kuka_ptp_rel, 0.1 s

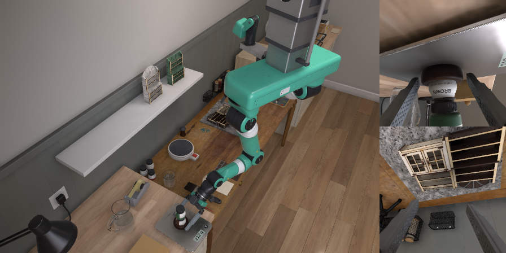R joints 6 51 29 0 -52 -6, 599 -265 164, 48 -5 -87, 1 100 -5, 80. L joints 92 -29 123 0 -44 0, -12 507 158, -3 77 -64, -100 -4 0, 80. Torso joints 444. Base. Camera -696 928 1395, 63 -43 -65, -56 -83 0

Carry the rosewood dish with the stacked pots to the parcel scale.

L: PTP_REL {A1 -0.20, A2 -2.83, A3 2.28, A4 -0.30, A5 1.58, A6 0.27}
L: GRIP(80.0)
